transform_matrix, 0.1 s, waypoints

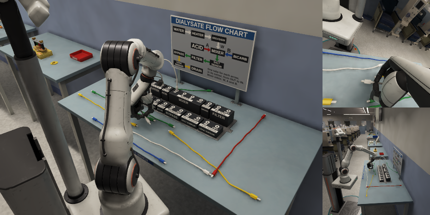R 375 366 57, 22 -9 -97, -92 30 -24, 0, tips 26 56 155, 27 74 157, 10 62 91, -14 59 81, -31 59 73. Base. Camera -116 -552 836, 44 69 -57, 82 -57 -5
matrix: -0.313 -0.924 0.222 0.375 -0.950 0.299 -0.092 0.366 0.019 -0.239 -0.971 0.057; gripper: 0.000; thumb: 0.026 0.056 0.155; index: 0.027 0.074 0.157; middle: 0.010 0.062 0.091; ring: -0.014 0.059 0.081; little: -0.031 0.059 0.073
base: 0.000 0.000 0.000

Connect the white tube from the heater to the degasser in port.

matrix: -0.461 -0.826 0.325 0.385 -0.883 0.464 -0.074 0.400 -0.090 -0.321 -0.943 0.067; thumb: 0.027 0.074 0.145; index: 0.030 0.056 0.146; middle: 0.010 0.063 0.090; ring: -0.014 0.061 0.079; little: -0.030 0.058 0.073
